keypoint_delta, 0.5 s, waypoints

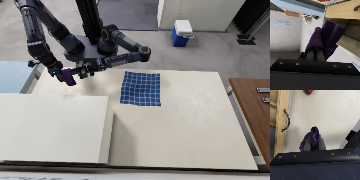R -455 639 482, -1 100 1, -42 -1 91, 15. L -424 625 497, -94 0 -35, 35 9 -93, 6. Base. Camera 824, 2 85 52, 100 -2 0

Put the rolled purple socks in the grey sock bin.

R501500501496501506503501492 L499500500505501485495498513 B500500500
